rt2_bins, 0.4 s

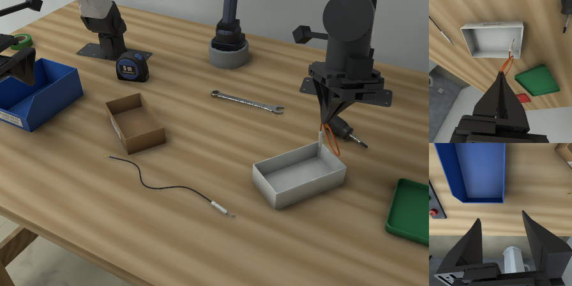R 398 -299 127, 3 -2 -100, -4 100 -2, 75. L 360 286 138, 28 6 -96, -49 86 -9, 2. Camera 947 326 559, -71 -28 -64, -34 94 -3

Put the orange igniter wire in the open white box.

0 128 128 128 128 128 128 0 131 121 92 128 128 129 255
